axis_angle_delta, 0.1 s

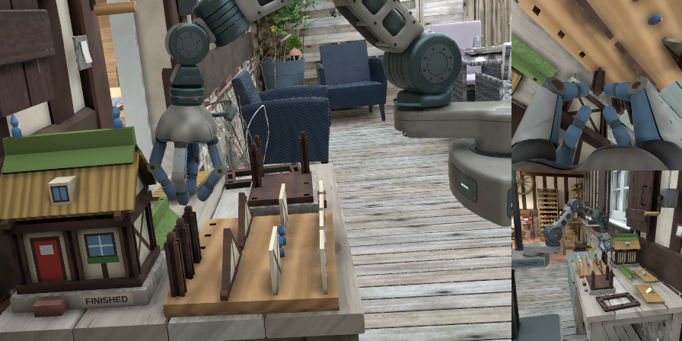R 664 77 161, 13 1 -99, 6 100 2, 37, tips 0 -28 157, 28 0 157, 0 28 158, -26 0 157. Base. Camera 459 1105 460, 7 -96 -25, -99 -5 -10

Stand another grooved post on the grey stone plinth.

position: 0.2 0.0 -0.2; rotation: -0.19 0.98 0.05 0.1; thumb: 0.0 0.0 0.0; index: 0.0 0.0 0.0; middle: 0.0 0.0 0.0; ring: -0.4 0.0 0.1
base: 0.0 0.0 0.0
